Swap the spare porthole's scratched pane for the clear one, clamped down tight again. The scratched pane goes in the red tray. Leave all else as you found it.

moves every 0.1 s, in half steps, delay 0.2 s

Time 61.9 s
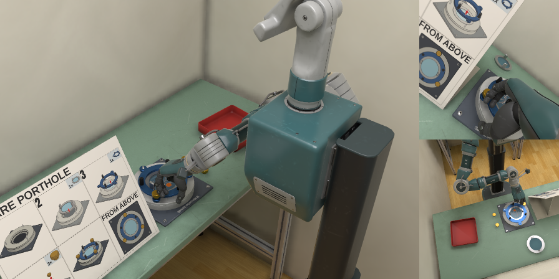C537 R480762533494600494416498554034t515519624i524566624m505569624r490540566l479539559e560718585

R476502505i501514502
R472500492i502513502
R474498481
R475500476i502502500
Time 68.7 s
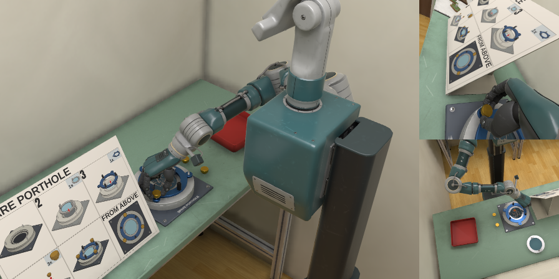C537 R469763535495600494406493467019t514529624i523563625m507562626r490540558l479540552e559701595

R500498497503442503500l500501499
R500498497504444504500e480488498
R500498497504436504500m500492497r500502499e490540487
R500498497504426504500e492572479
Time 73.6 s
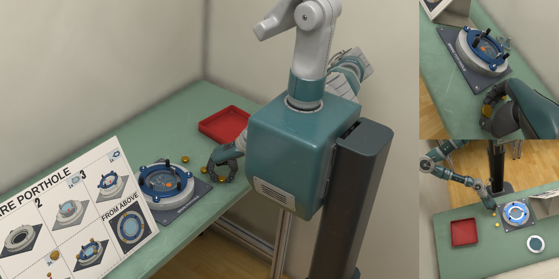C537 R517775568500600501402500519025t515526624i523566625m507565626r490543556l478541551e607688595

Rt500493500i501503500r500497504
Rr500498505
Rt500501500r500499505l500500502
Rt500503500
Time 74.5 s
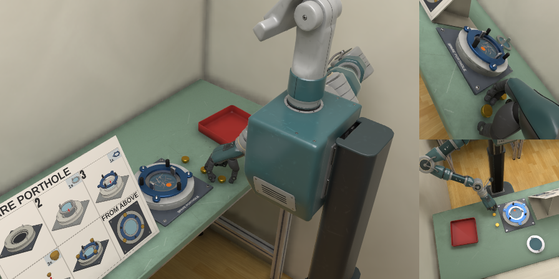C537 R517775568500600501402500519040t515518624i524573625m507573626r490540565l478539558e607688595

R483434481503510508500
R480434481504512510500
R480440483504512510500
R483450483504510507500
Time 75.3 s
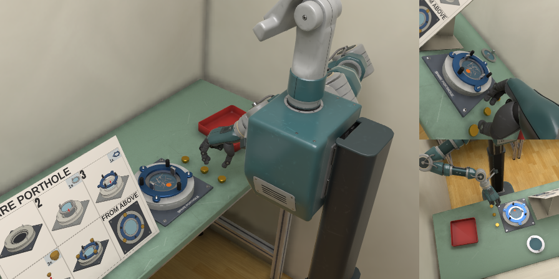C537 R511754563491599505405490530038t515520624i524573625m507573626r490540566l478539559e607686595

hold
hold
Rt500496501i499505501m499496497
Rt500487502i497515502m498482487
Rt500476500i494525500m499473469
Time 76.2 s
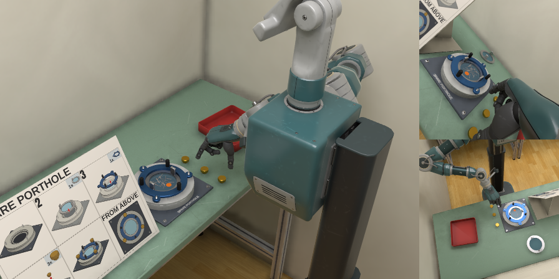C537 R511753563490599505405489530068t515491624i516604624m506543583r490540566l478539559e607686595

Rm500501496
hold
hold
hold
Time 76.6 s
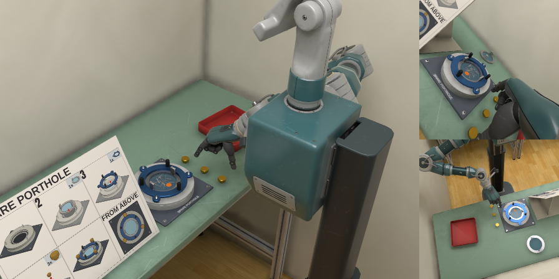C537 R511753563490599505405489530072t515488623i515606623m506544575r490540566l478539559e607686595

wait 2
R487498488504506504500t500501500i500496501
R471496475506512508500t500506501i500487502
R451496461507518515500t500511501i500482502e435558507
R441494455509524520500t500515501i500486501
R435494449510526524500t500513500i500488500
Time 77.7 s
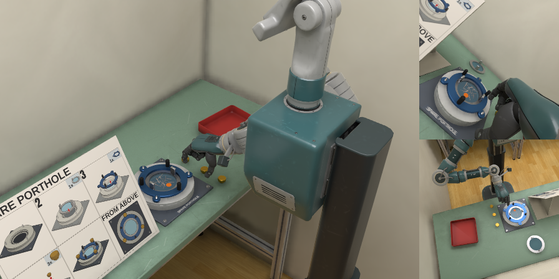C537 R493752551473595518419468549038t515509624i515579626m506544575r490540566l478539559e580712591

R473520477506512508500t500509500i500495500e463540472
R487526488503506506500t500501500i500494499m500500499
R497522494t500499500i500498500
R501514499t500500499i500499500
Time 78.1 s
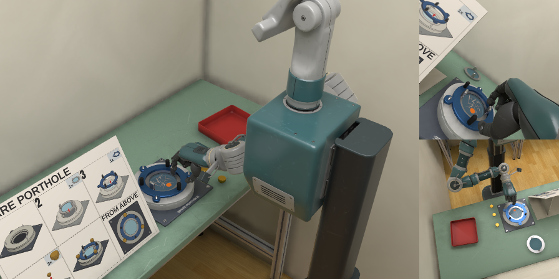C537 R486753546469592525427460556022t515521625i515571626m506544575r490540566l478539559e571720586

Rt501507499i501495499r500500499l501500499
Rt500502500i499501500m500500501r499500500l501500500
Rt500502500i500499499r499500500
Ri499503500r500500501
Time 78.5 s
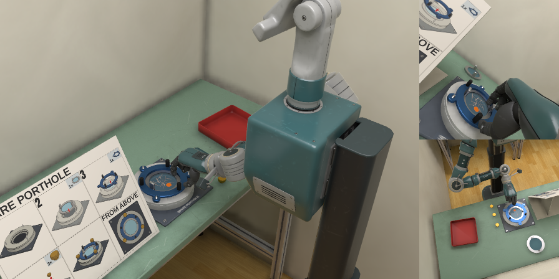C537 R486756545467591525428459556016t515524624i516566625m506544574r490540566l479539559e571721585

Rr501500500
hold
R500498497
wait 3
R498514496500502497500
R498530496
R498534496
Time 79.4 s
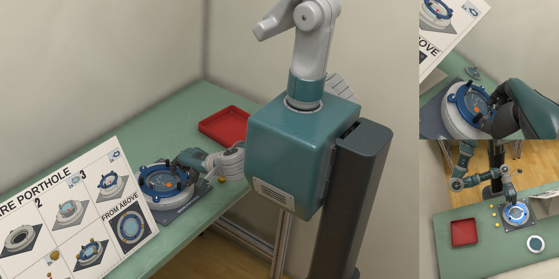C537 R486756545468591525428459556017t515525624i515569625m506544575r491540566l479539559e571721585

R500524497499500499500
R500512497
hold
hold
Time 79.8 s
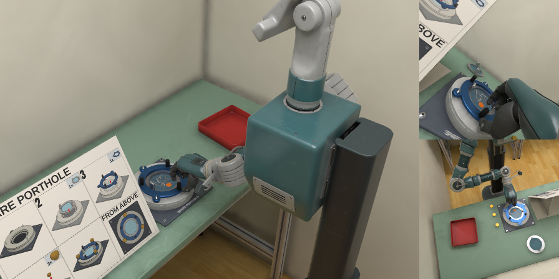C537 R485762545469592525428461557017t515525624i515569625m506544575r491540566l479539559e571723583

hold
R501502496t500504500i500496500
R500502497501500501500
R500502497i500496500
Rt500503500i500496500
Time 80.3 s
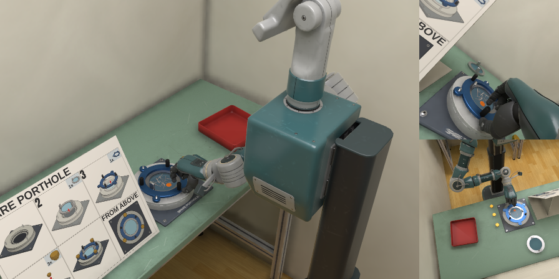C537 R485763545469592525428461557014t515527624i515567625m506544575r491540566l479539559e571723583

Ri500496500
Rt499503500i500496500
Rt499503500i500496500
Rt500503500i501496500
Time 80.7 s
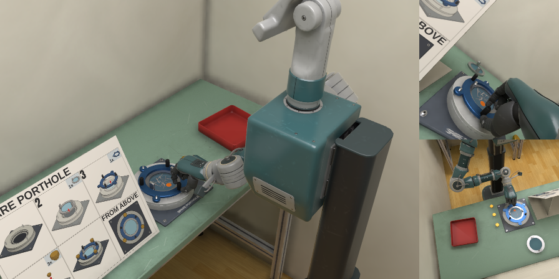C537 R485763545469592525428460557008t515530624i515562625m506544575r491540566l479539559e571723583

Rt500503500i500496500
Rt500499500i500499500
R500500497501500501500t501504499i501495498m500500499
R501500496503500503500t501508498i501491497m500500497r500500497l500500498
R503498497507500507500t501511497i501490497e501498501
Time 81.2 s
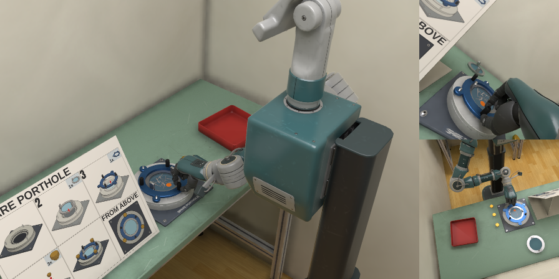C537 R485763545469592525428460557005t515532624i516559626m506544575r491540566l479539559e571723583

R504496496507500510500m500500497r500500497l501500497
R501494496507500510500t501511497i502489497m500500497r500500497
R501492496506500508500i502489496m500500497l501501497
R500488497m500500497r499500497
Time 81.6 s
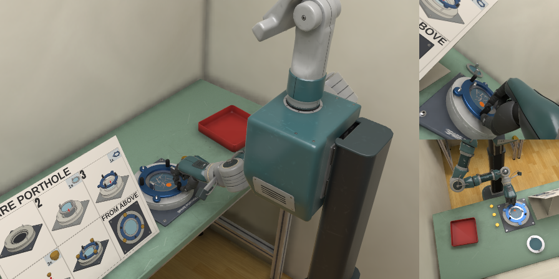C537 R486763545464589529430454555003t515533624i516558626m506544571r491540563l479539557e572724583

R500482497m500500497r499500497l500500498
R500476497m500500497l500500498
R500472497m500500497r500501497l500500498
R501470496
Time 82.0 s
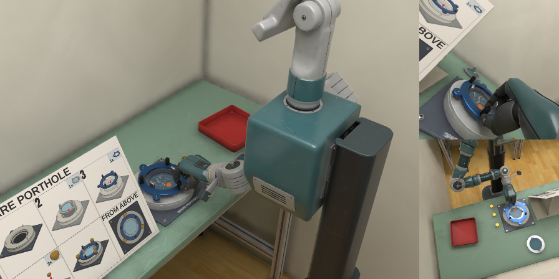C537 R485760545462587530432452554003t515533624i516558625m506544567r490540559l479540554e572724583

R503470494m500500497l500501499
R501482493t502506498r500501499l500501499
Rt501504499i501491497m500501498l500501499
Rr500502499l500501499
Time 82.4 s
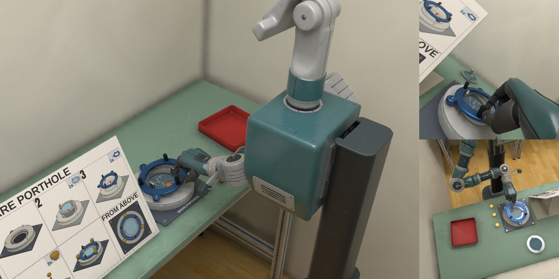C537 R486754546462587531432451554000t515541622i517554624m506544564r490541557l479540552e571723583

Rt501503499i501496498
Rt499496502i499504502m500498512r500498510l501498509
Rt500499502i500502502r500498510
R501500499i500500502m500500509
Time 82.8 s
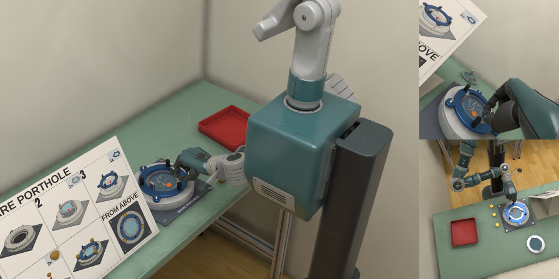C537 R485754545462587530432451554000t516540622i517552623m506545563r490542556l478541551e571723583

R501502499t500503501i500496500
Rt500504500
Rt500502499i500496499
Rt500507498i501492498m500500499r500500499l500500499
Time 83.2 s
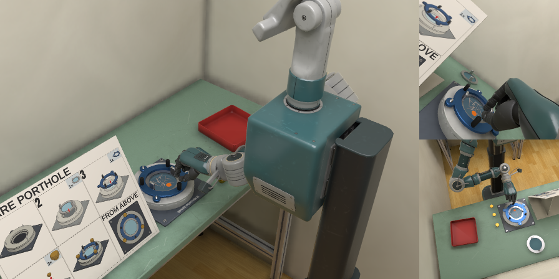C537 R486755545462587530432451554000t515539625i516552626m506544574r490540566l479539560e572723583

Rt500505498i501494498m500500497r500500497l500500497
Rt500503499i500497499r500500498l500500498
Rt500495500i499505501m500500499
Rt500487500i498515500m500500502r500500502l500500502
Rt500485500i498518500
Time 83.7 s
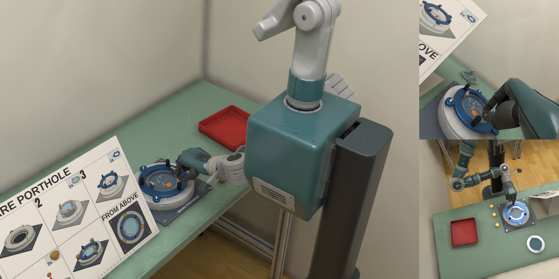C537 R486755545462587530432451554000t515540624i517551626m506544572r490540564l479539558e572723583

Ri499513499
hold
hold
hold
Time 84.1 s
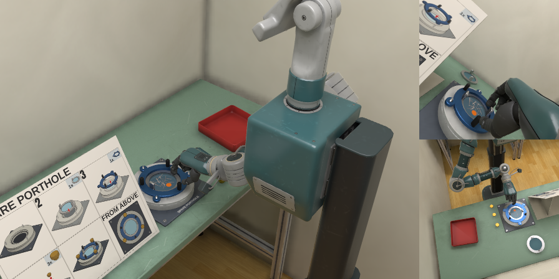C537 R486755545462587530432451554016t515525624i515568625m506544574r490540566l479539560e572723583

R500500497498500496500e495492509
R500504500491498489500
R499504501490498487500
hold
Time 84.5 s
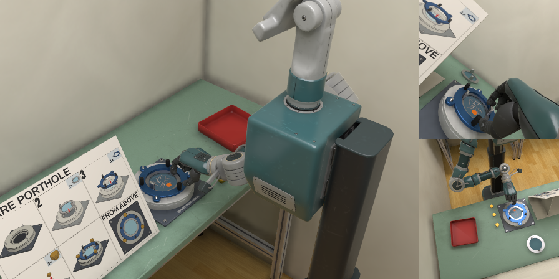C537 R486755545465589528430455555018t515524624i515569625m506544574r490540566l479539560e571722584

R500500497
hold
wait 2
R500512497499502499500
R500524497497502497500
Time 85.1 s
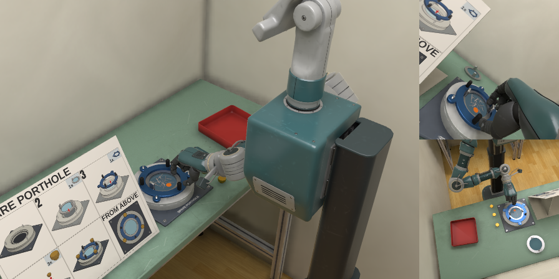C537 R486756545468591526428459556018t515524624i515569625m506544574r490540566l479539560e571721585

R498528496
R500524497
R500522497501500499500
R500516497
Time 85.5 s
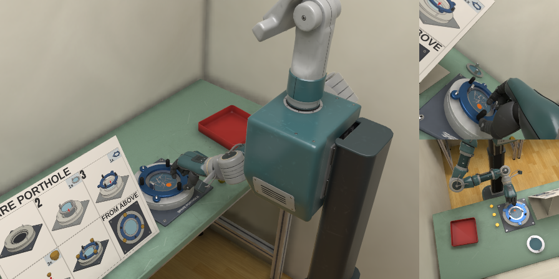C537 R485760545469592525428460557018t515524624i515569625m506544574r490540566l479539560e571722584

R500508497
hold
hold
hold
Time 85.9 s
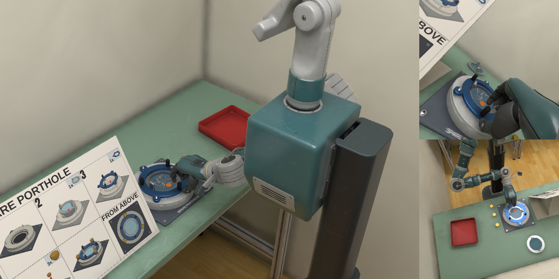C537 R486763545469592525428461557018t515524624i515569625m506544574r490540566l479539560e572723583

hold
hold
R498498496
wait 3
Rt500505500i500496500
hold
Rt500505500i500496500
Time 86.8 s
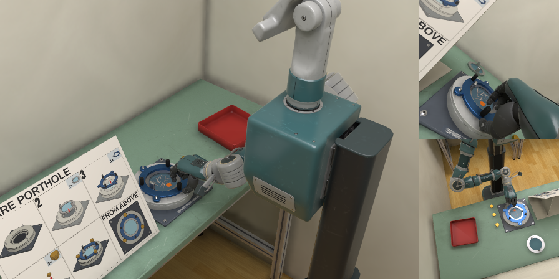C537 R485763545469592525428461557017t515524624i515569625m506544574r490540566l479539560e571723583

Rt500504500i500496500
Rt500504500i500496500
Rt500504500i500496500
Rt500504500i500495500
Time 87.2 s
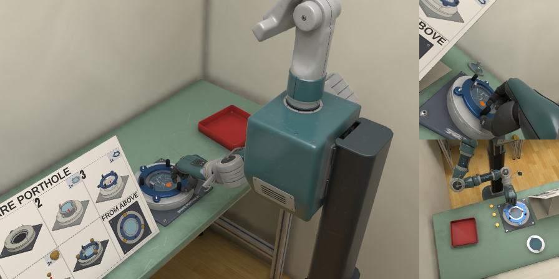C537 R485763545469592525428461557009t515530624i515564625m506544574r490540566l479539560e571723583

Rt500499500i500495500
Ri500497500
Rt501505499i501496499
Rt501510498i501492497m500500497r500500498l500500498
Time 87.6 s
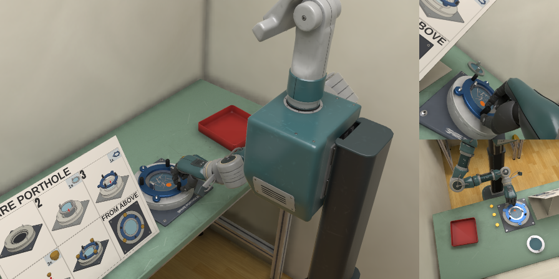C537 R485763545469592525428460557006t515531624i516559626m506544574r490540566l479539560e571723583

Rt501513497i502489496r500500497l501500497
Rm500500497
Rt501512496i502488496m500500497r500500497l501501497
Rm500500497r500500497
Rm500500497l500500498
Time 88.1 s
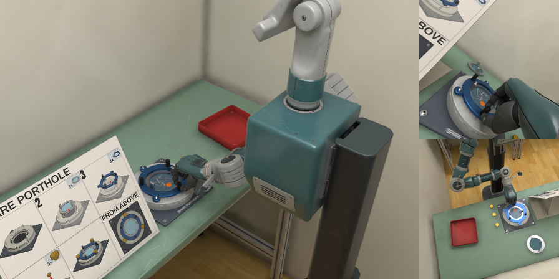C537 R485763545470592525428461557002t515534624i516559625m506544571r490540563l479539557e571723583

Rt501511497m500500497r500500497l500500498
hold
R500498497502500504500m500500497r500501497l500501498
R501498496504500507500
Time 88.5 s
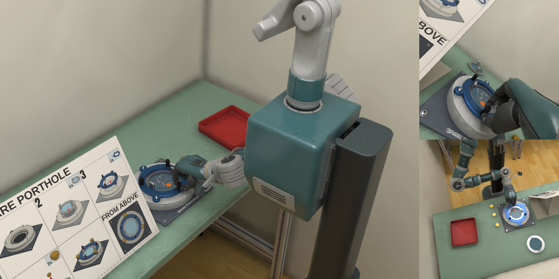C537 R485763545470592525428461557002t515534624i516559625m507544567r491540559l479540553e571723583

R503498497507500510500i502489496m500500497r499501498l500501498
R503496497507500510500
R501492496507500510500e501498501
R501488496m500501499r500502499
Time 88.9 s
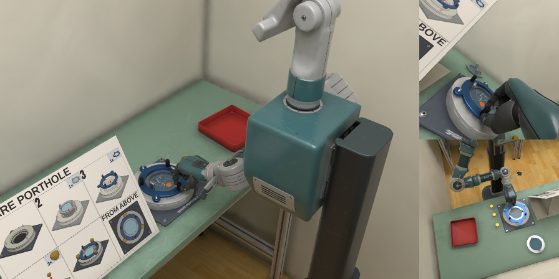C537 R485763545465590528430456556003t515534624i516559625m507544564r490541557l479541552e572724583

R500484497503500503500
R500480497
R500474497
R500472497
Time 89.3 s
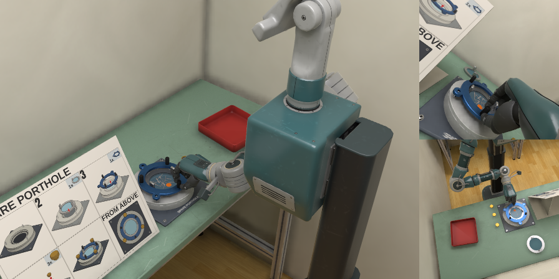C537 R485760545462588530431452555003t515534624i516559626m507545562r490543556l478541551e572724583

R500470497501500501500
R501476496
hold
hold
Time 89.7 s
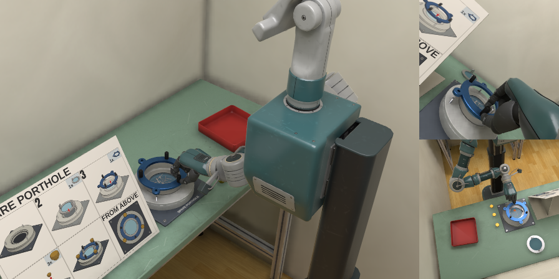C537 R485754545462588530431452555003t515534624i516559626m507545562r490543556l478541551e571723583

hold
R499492504
R495484511
R489484529e505474521
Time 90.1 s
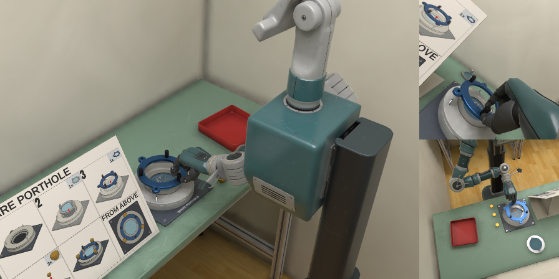C537 R485754545462588530431452554003t515534624i516559626m507545562r490543556l478541551e571723584

R484492546e512466528
R476496566e520460531
R472496578e525456529
R469496587500500500500e525454529
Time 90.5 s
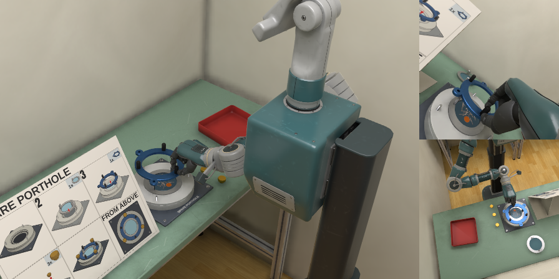C537 R482752555462588530431452555003t515534624i516559626m507545562r490543556l478541551e573717588

R469496593e525456526
R468496594e520460522
R468494594e515460520
R468494591500500500500
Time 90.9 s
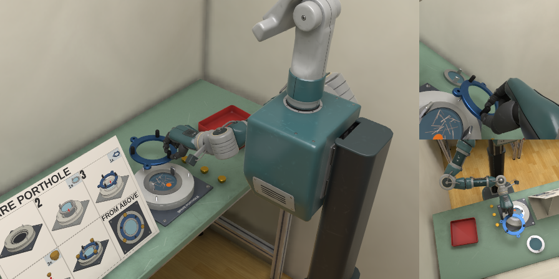C537 R475752574463588530431452555003t515534624i516559626m507545562r490543556l478541551e577708594

R469496590
R471500583
R475504575
R480520558500502500500
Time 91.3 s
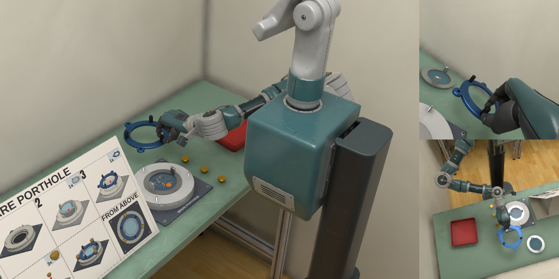C537 R468752593463588529431453555003t515534624i516559626m507545562r490543556l478541551e578702596

R487536543
R491548521t502512496i501489496e489514495
R496548507
R499542499
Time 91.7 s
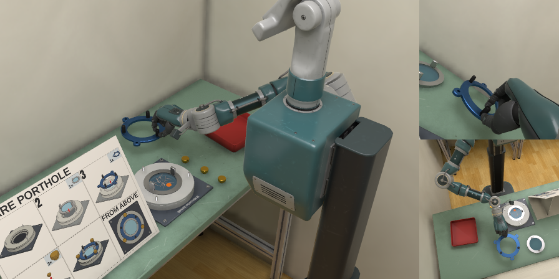C537 R465758602464589529431454556003t515534624i516559626m507545562r490543556l478541551e577703596

R503536497
R501528496
R500522497
R500516497
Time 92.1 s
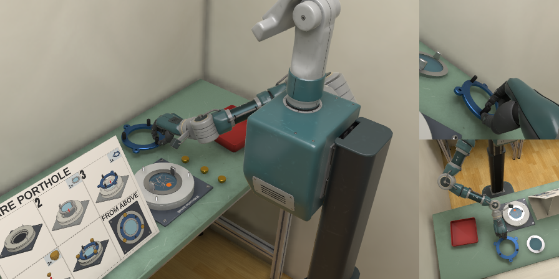C537 R465767603464589529431454556003t515535624i516560626m507545562r490543556l478541551e576707595

R501514499
R500512497500500500500
R500510497497500497500
R500506497497500494500
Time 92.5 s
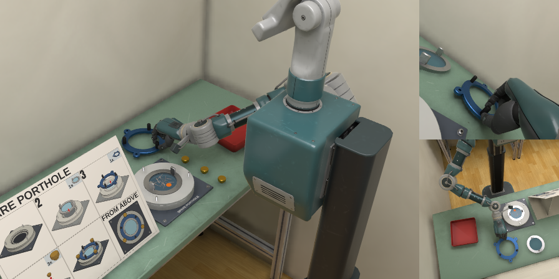C537 R465771603464589529431454556003t515535624i516560626m507545562r490543556l478541551e575709593

R499502499496500493500
hold
hold
hold
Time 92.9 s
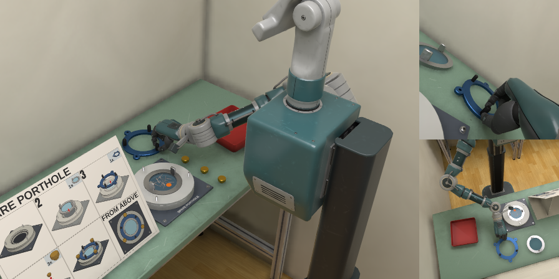C537 R464772603468591526429458557003t515535624i516560625m507545562r490543556l478541551e574709593

R500498497500500500500t501505499i501494498
Rt499500500i500499500
R500498497t500499500i500501500
Rt500499500i500502500
Rt501499500i500502500
Rt500498500i499503500
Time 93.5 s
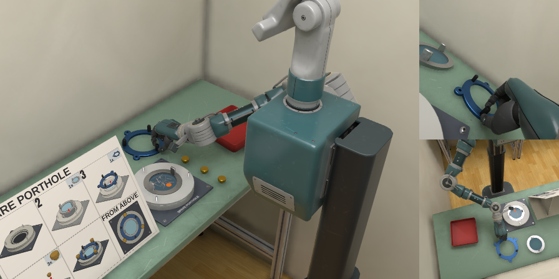C537 R464772603468591526429459557006t515532624i516562626m507545562r490543556l478541551e574708594

Rt500492500i499507500m500499504r500498504l500500502
Rm500500505l500499503
Rm500499508r500498507l501498506
Rm499500504
Rr500500504l500500503
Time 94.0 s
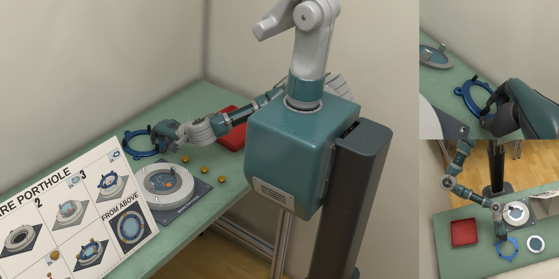C537 R464772603468591526429459557016t515525624i515568626m507545567r490541559l478540554e574708594

Rm500500502r500500502l500500502
Rm500500502r500500502l500500502
Rm500500502
Rm500500502r500500501
Rm500500502
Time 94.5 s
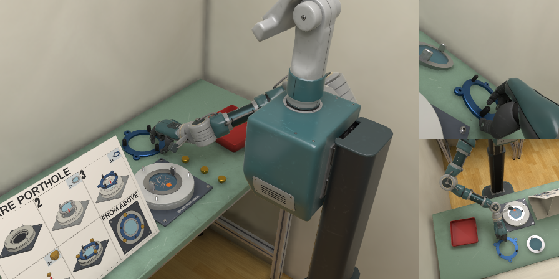C537 R464773603468591526429459557017t515524624i515569626m506544572r490540565l479539559e574708594

R500488497m500500502
R501468496
R501442496500494500500e510464518
R501418496500486500500m500500501e520446525
R507414487501468499500e536434526
